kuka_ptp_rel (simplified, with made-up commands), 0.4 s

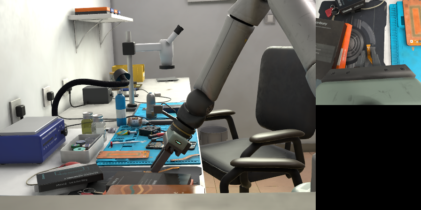R joints 73 38 25 121 71 16 51, 437 -327 819, 58 6 -81, 10 -100 0, 18. Torso joints 476. Camera 344 693 1195, 8 -98 -19, -100 -7 -4

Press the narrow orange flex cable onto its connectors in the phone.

PTP_REL {A1 0.12, A2 0.32, A3 0.12, A4 -0.12, A5 0.19, A6 -0.13, A7 -0.37}
GRIP(7.2)
